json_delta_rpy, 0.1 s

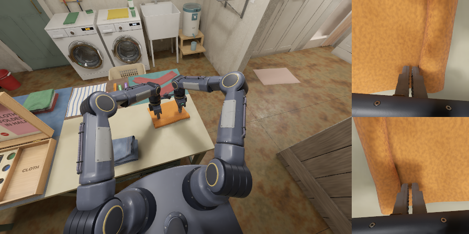R 551 -198 851, -16 0 -99, 99 0 -16, 5. L 540 -43 851, -15 0 -99, -99 0 15, 4. Base. Head -16 56. Camera 43 -21 1557, 54 -16 -83, -28 -96 0

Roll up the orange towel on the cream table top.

{"right": {"position": {"x": -0.3, "y": 0.2, "z": -2.4}, "grip": 0.07}, "left": {"position": {"x": -0.3, "y": -0.1, "z": -2.7}, "grip": 0.06}}
